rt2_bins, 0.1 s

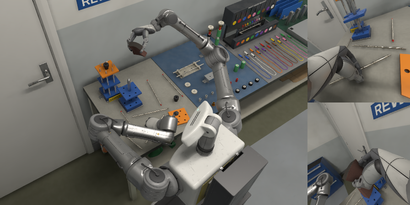R 664 -130 408, -43 73 -54, 86 51 0, 36, tips 13 19 135, 25 73 136, 7 71 136, -11 74 132. L 431 -68 1, 8 -19 -98, -93 -37 0, 0, tips 18 -42 121, 19 -59 122, 7 -49 68, -11 -47 60. Base. Camera -240 538 1362, 47 -42 -78, -65 -76 1

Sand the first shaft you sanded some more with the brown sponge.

0 128 128 128 128 128 128 202 128 128 128 128 128 128 128 128 128 128 128 128 128 128 128 128 128 128 255 128 134 130 127 122 130 128 128 128 128 128 128 128 128 128
